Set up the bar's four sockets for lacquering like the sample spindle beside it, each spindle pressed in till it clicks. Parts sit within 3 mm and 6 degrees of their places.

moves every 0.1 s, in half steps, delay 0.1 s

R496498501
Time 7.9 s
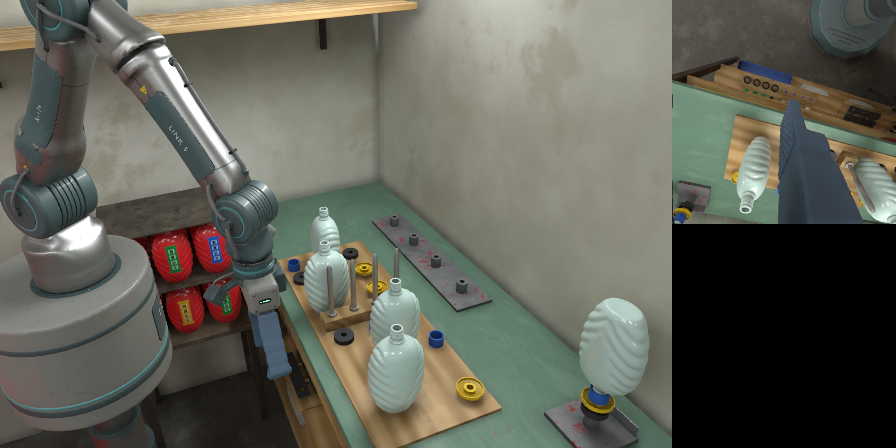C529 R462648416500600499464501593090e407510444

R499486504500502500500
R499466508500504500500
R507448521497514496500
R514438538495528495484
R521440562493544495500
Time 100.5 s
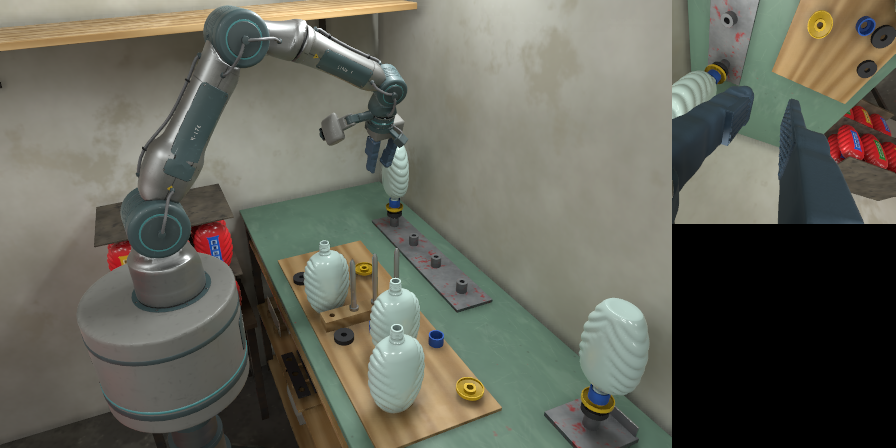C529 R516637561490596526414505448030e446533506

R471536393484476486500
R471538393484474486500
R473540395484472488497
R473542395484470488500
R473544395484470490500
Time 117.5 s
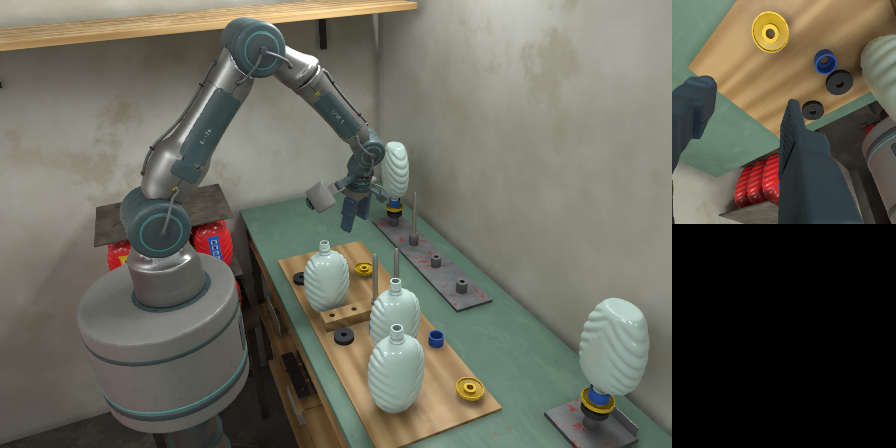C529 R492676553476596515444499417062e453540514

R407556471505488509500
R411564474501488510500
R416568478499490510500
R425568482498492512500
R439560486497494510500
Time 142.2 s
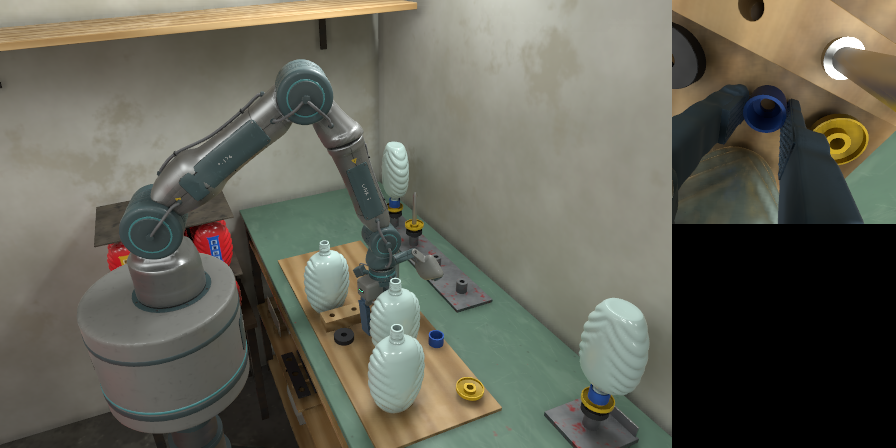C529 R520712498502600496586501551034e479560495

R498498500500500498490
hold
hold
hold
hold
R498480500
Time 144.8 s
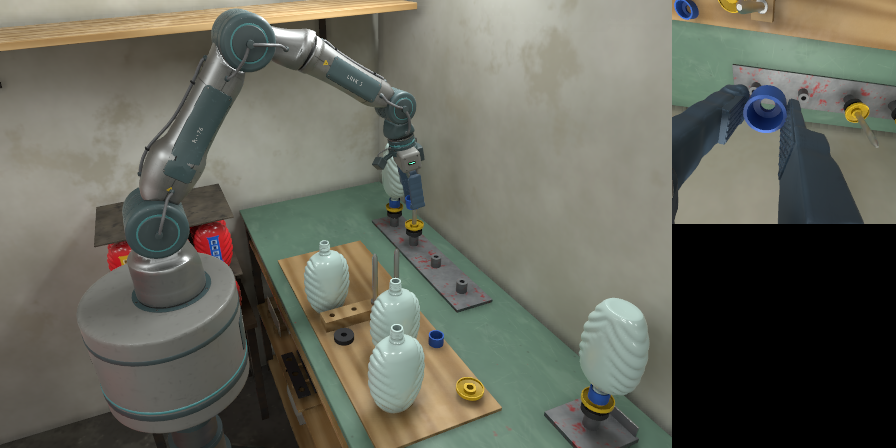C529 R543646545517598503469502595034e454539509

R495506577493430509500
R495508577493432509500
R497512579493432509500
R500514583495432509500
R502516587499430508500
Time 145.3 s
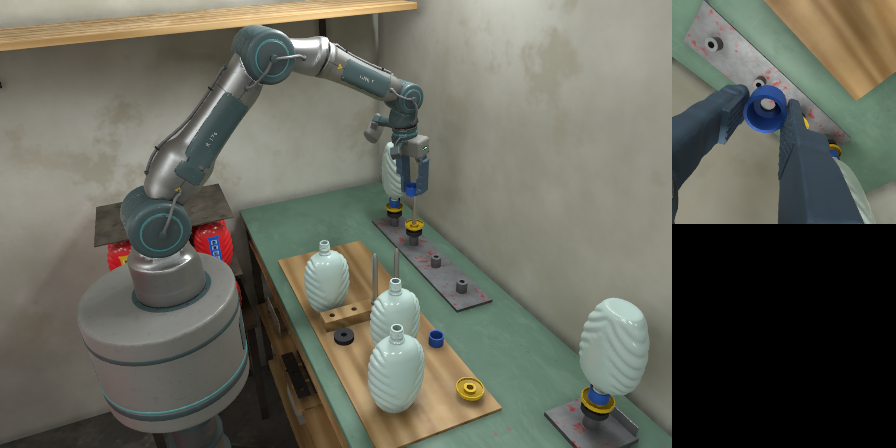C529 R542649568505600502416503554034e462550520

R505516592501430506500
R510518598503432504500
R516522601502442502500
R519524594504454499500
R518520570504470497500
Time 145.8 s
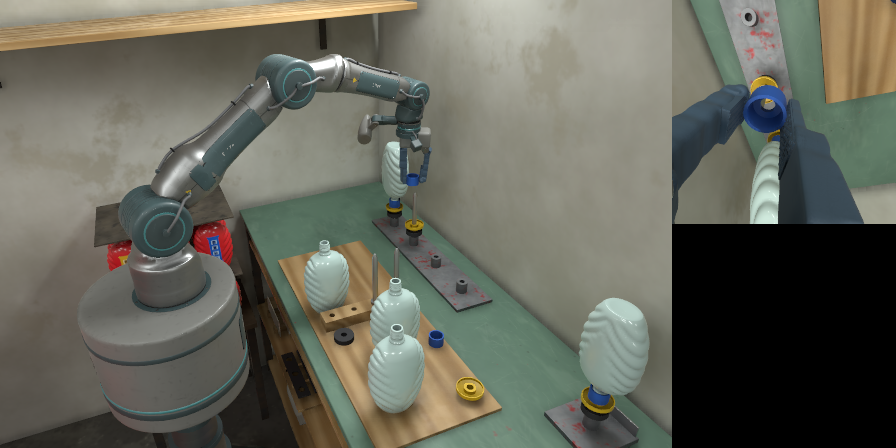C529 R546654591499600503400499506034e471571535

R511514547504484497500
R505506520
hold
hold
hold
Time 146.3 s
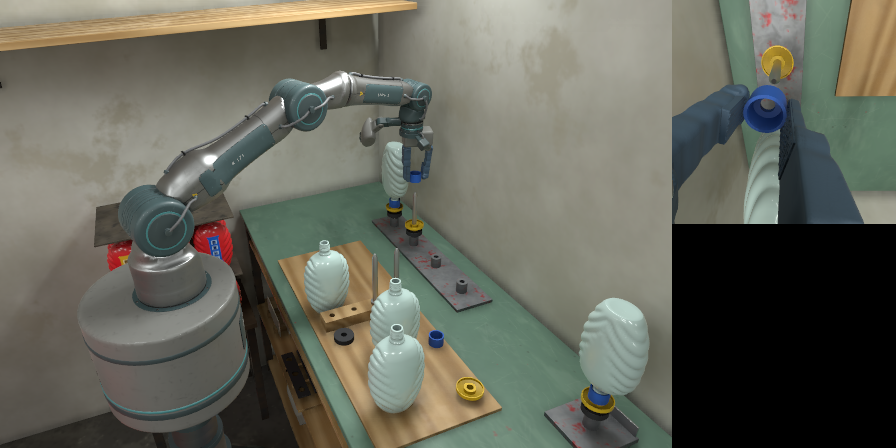C529 R548657599499600505400500495034e473578539

hold
hold
hold
R499498494
hold
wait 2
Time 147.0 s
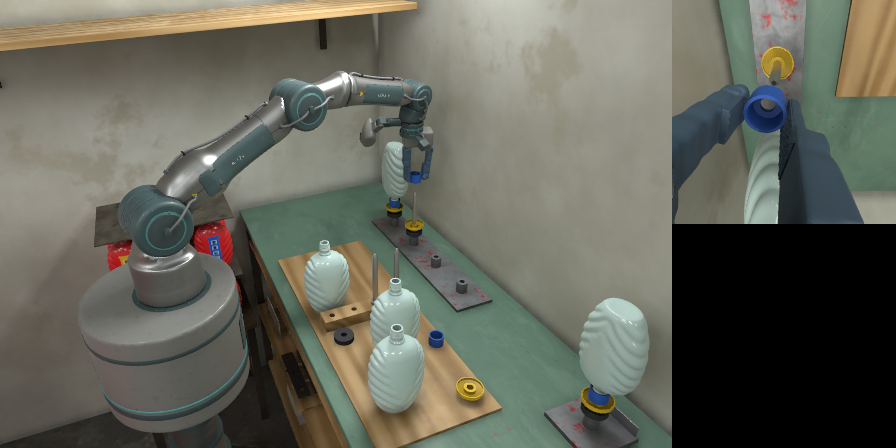C529 R548657599499600505400500495034e473579539

R496510486
R497524478500500498500
R499534480
R501538490
R499542494
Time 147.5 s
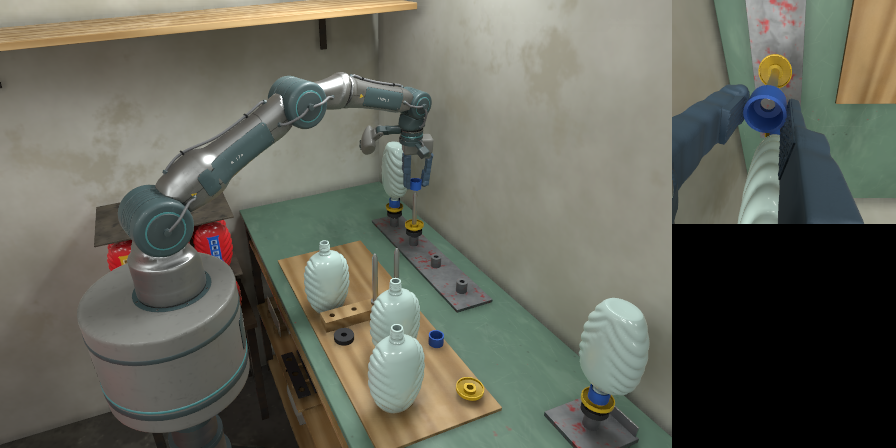C529 R548664596500600505400500495034e473578538

R497542496
R497548496
R497560496
R499570496
R499572496
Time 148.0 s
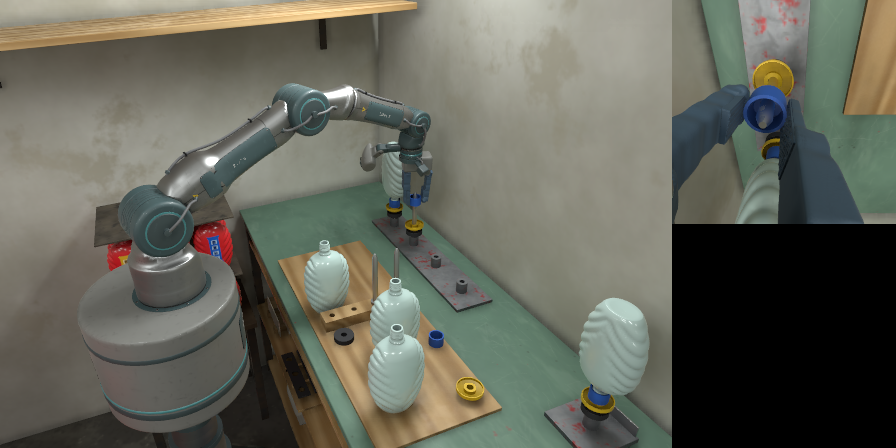C529 R548679596500600505400500495034e475583539

R497564496
R497550496
R499532496
R499524496
R499512496
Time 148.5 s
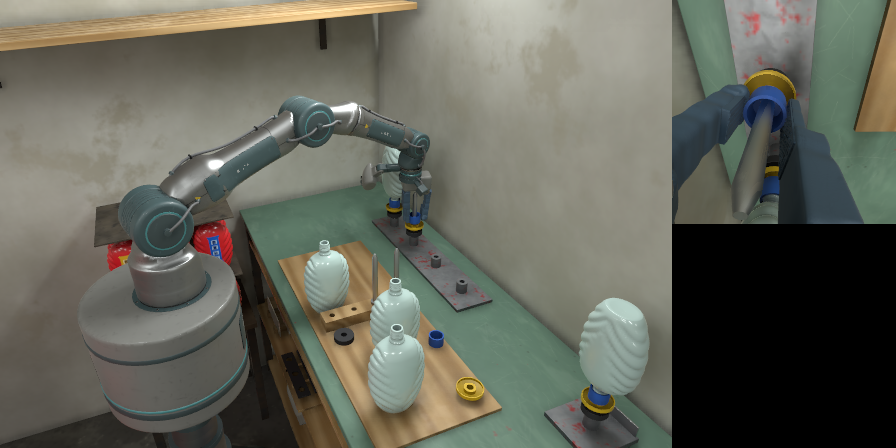C529 R548692596500600505400500495034e477590541

hold
hold
R497496496500500500511
hold
hold
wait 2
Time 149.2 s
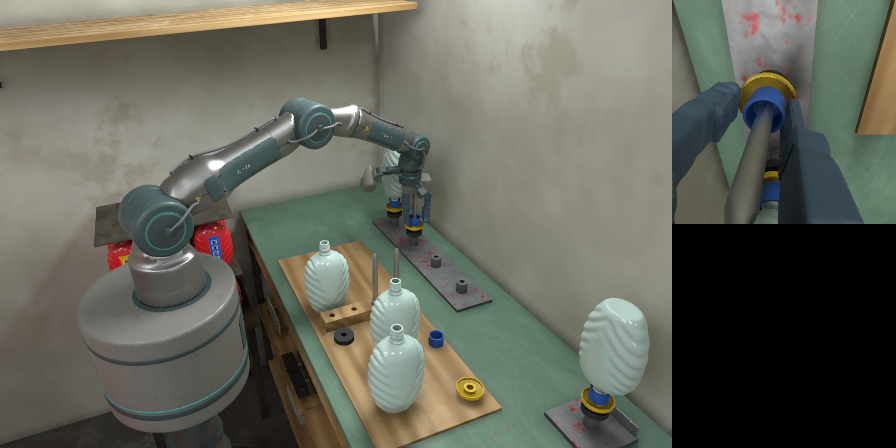C529 R548693596500600505400500495045e477590541

R497494496
R495490495
R495482491
R496470484
R498452474
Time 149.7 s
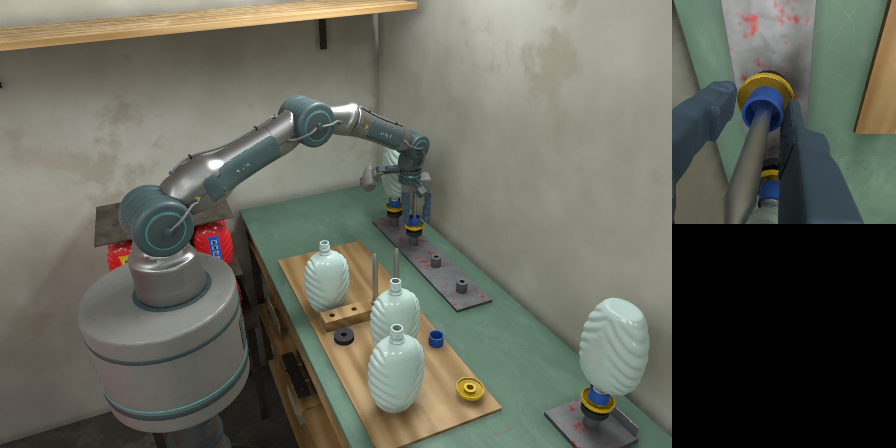C529 R548691595500600505400500495045e476587540

R499436466
R499422462500502500500
R497422464500502500535
R494436475498502502500
R488456486497502505540
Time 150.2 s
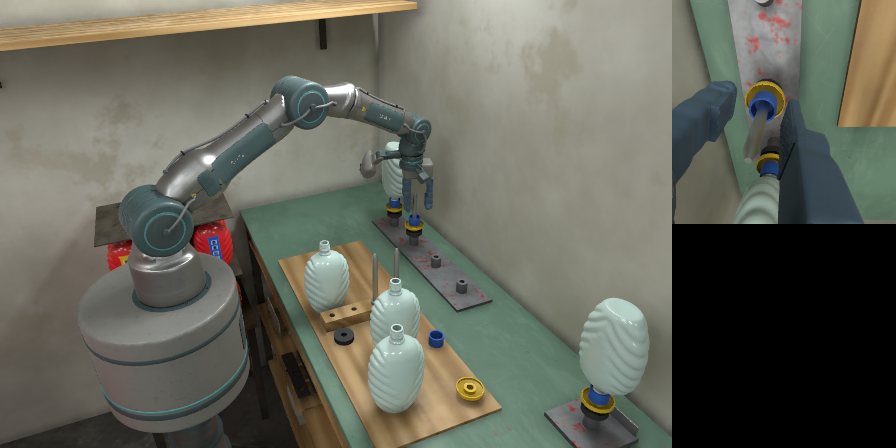C529 R547674588500600505400501496048e473573534

R489466506497500505533
R493466521498498502500
R501448524500498498500
R506432517503498495500
R505430509
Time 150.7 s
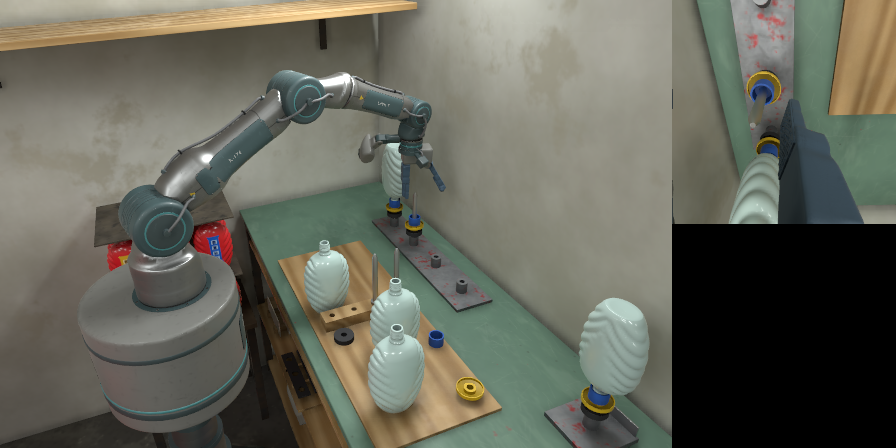C529 R547663591499600503400499496090e471571535

R502444502
R500470498
hold
hold
hold
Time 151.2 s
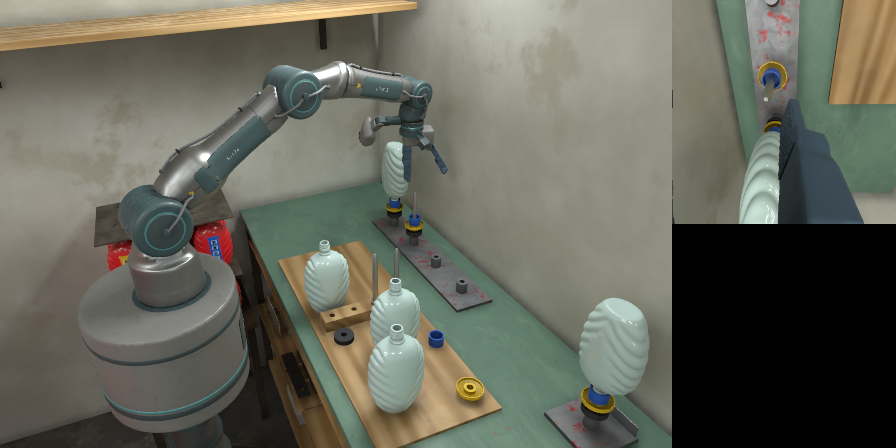C529 R548654592500600505400500495090e471570534

B496494500
B489484500
B481472500
B475463499
B470455499
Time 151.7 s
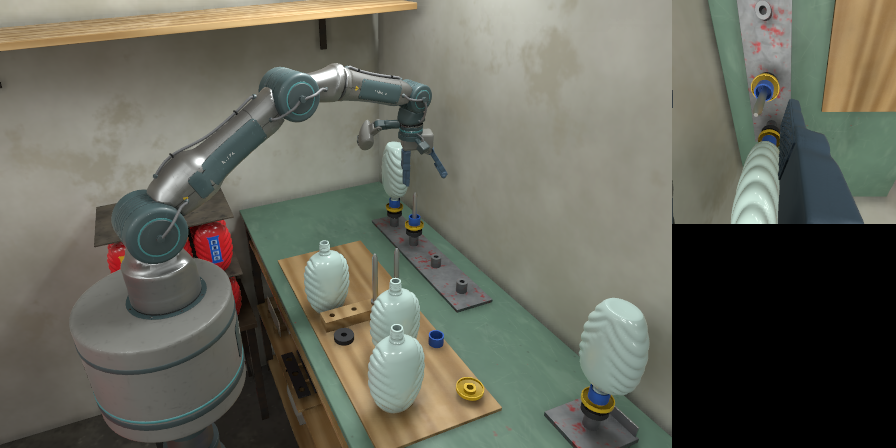C529 R545654580500600504400500495090e468569522

B466449500
B464445500
B463446499
B465449499
B469454500
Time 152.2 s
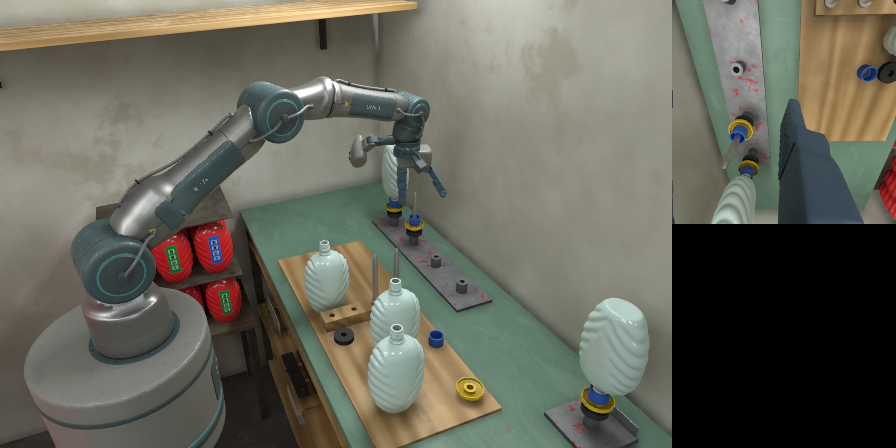C529 R538654548500600505400500495090e461570491

B475462500
B481472499
B489483499
hold
hold
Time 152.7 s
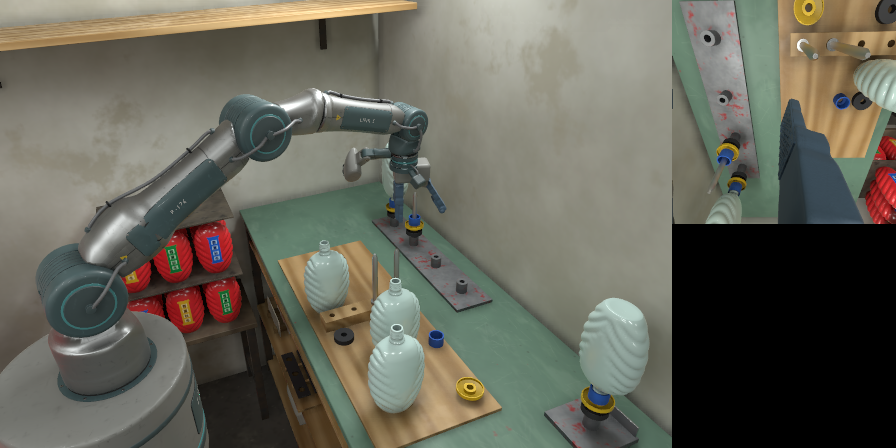C529 R535654532500600505400500495090e458570476

hold
R496496499
hold
hold
hold
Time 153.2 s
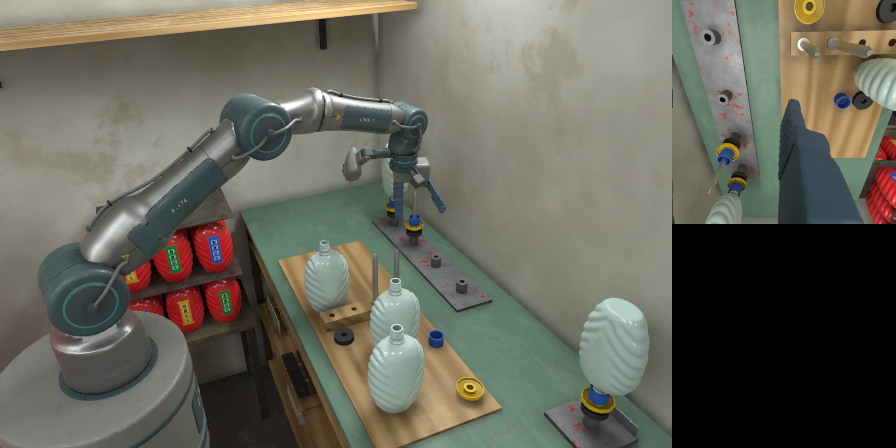C529 R535654533500600505400500496090e458570476

R479502491500500502500
R456508486498502502500
R430514490504508499500
R415520500510514497500
R415520514521526489500
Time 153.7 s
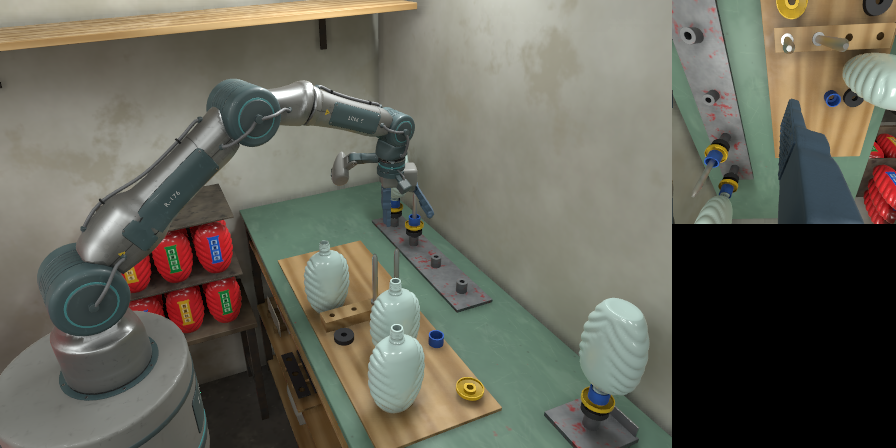C529 R523658532501600507400501500090e450559474

R427516529532536481500
R445504536539544476500
R460496534543548474500
R473486526547550475500
R480478517547550475500
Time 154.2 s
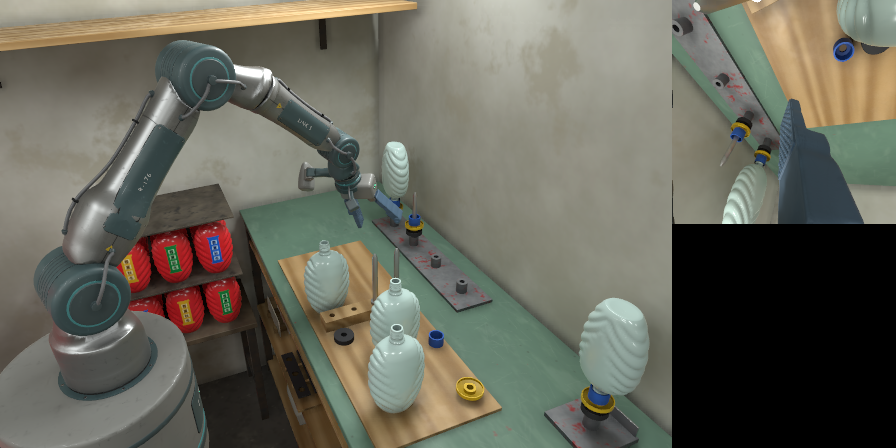C529 R509659542529589535409514540090e434542469

R486470504547550475500
R483466496549548475500
R481462482549546473500
R474460473549544473500
R466466456549542473500
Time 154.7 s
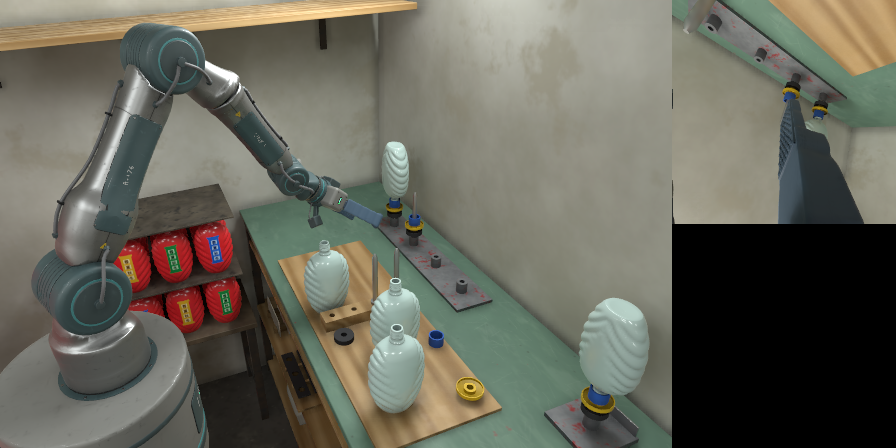C529 R504651540564560548437505578090e423536467

R456474444548540471500
R438488436542532470500
R424506434534524471500
R415526443525514474500
R413546458513504480500
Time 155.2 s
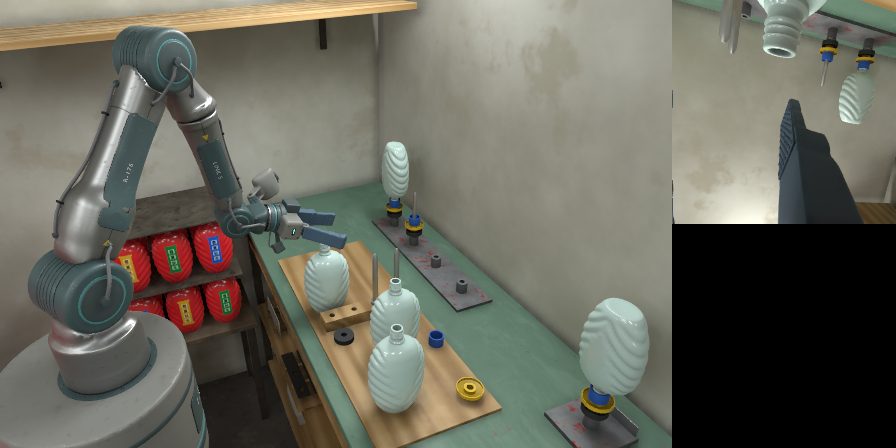C529 R487651526586527544458487590090e419541479

R415566474502496486500
R419578485497492490500
R428586494491488495500
R439584501490488497500
R458570502490490499500
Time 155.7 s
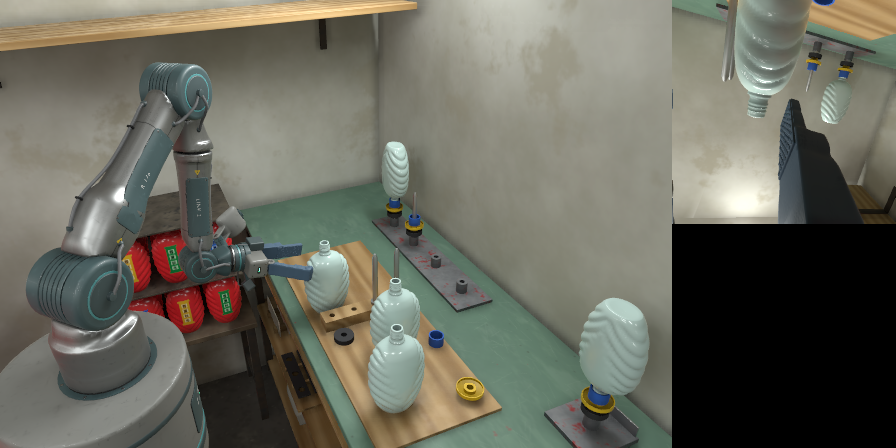C529 R466673522584523550450493586090e418563502

R474550502492492501500
R490526499
R496508499
hold
hold
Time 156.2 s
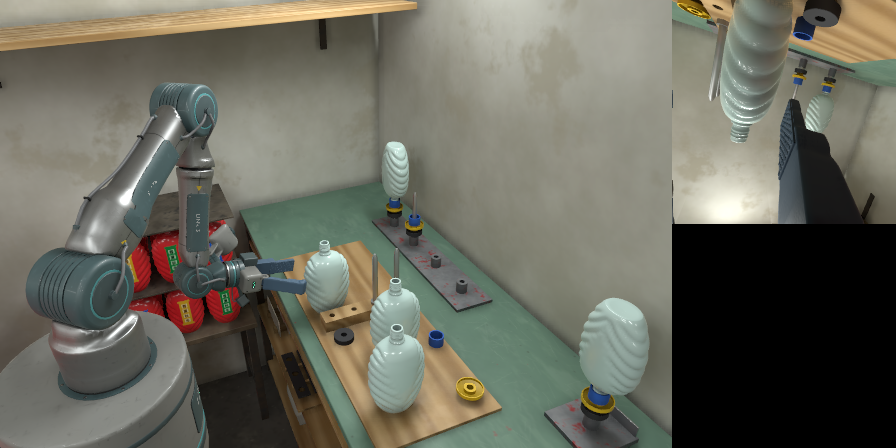C529 R463678523582524552448495585090e417570507

hold
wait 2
R502496498
hold
R500498498
hold
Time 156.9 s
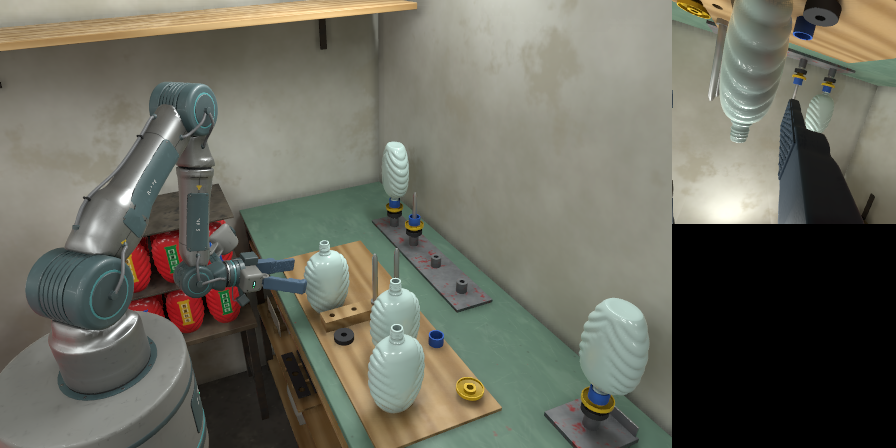C529 R464678523582525552448495585090e418569507

hold
R514500510
R529506522
R550514527
R562518527
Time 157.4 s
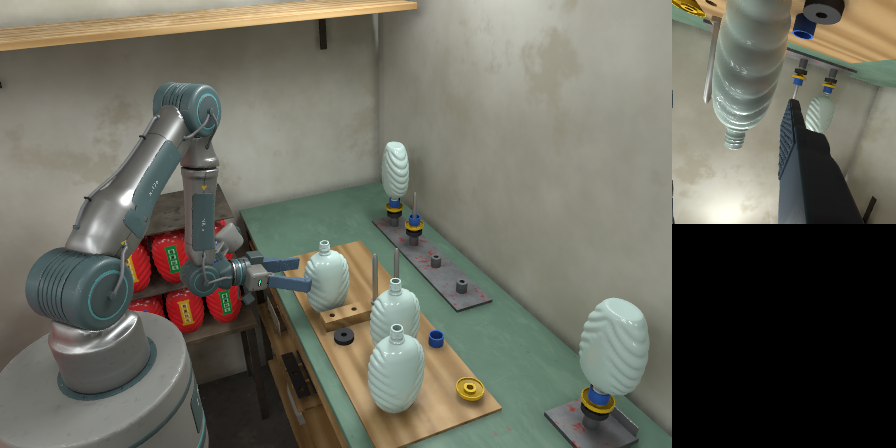C529 R470680527582524552448495585090e422570506

R562516524
R549510517
R534506511
R525504507500500500460
R514502502500500500460
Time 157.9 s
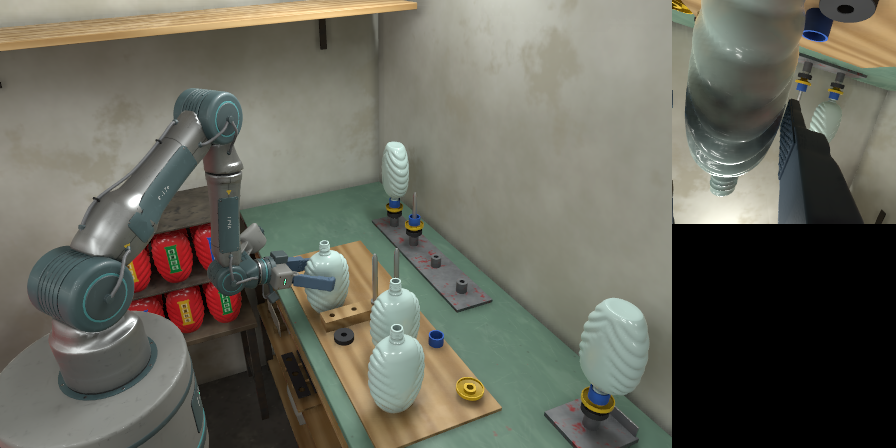C529 R482683532582524552448495585089e431573502

R507500495500500502460
R501498494500500502460
R499498494500500500490
R499500494500500500490
R499500496498500500490
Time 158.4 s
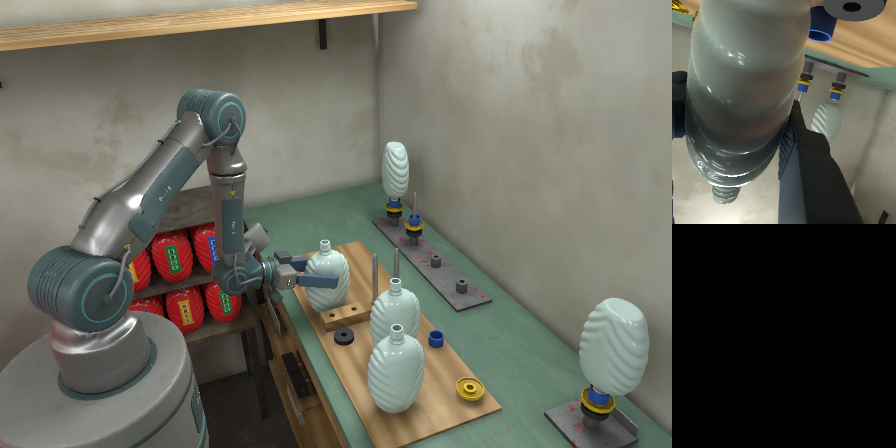C529 R483683531582524552447494585077e433573502

hold
hold
hold
R499480496
R499458496
R502422500499498492500
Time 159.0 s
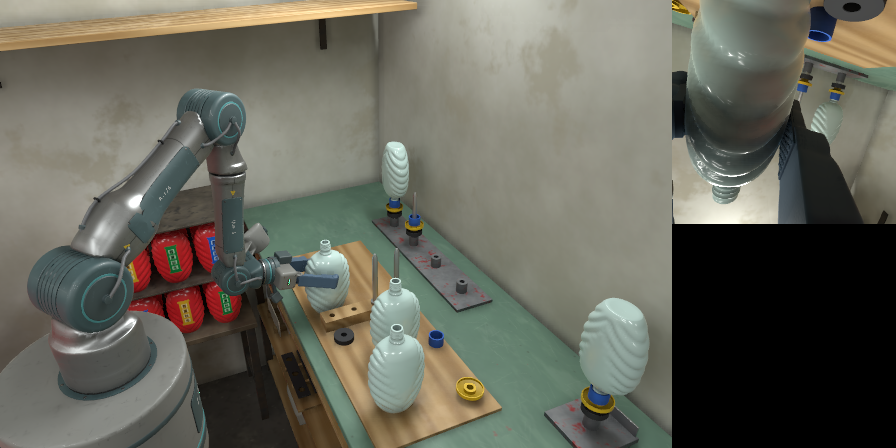C529 R483682531582525552448495585077e431569500

R505400503496496486500
R509386507493492479500
R512384510488488471500
R514398510481484464500
R516416512474484459500
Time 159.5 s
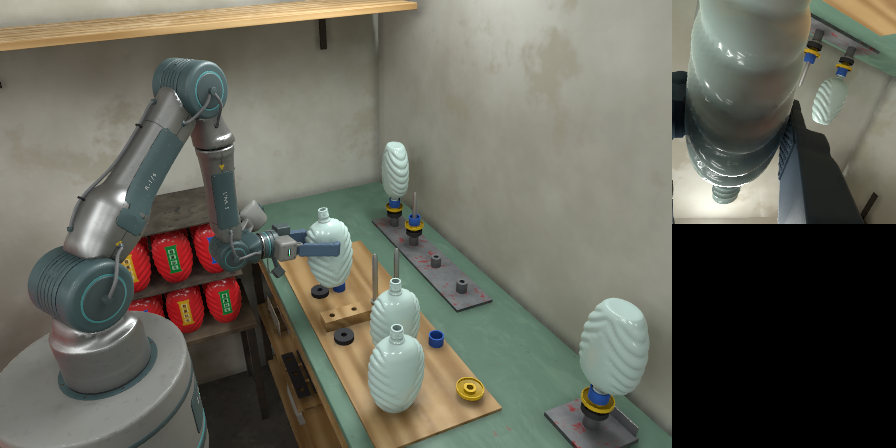C529 R485656533581515556442510581077e427551487

R517442508466484456500
R517464508461486455500
R519486505457486454500
R521504505453486454500
R527520502451488452500
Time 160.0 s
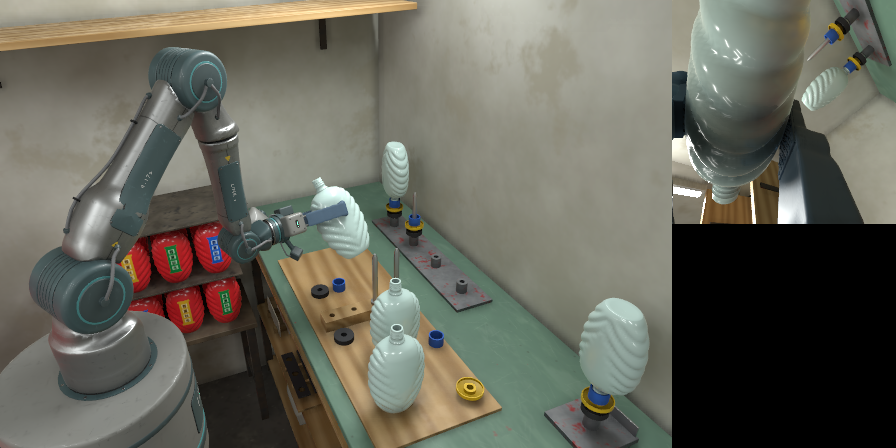C529 R490647536576504564445557561077e432551482

R531530504453490452500
R537532505455490452500
R545528506459492453500
R553512505468496460500
R557496506477498467500
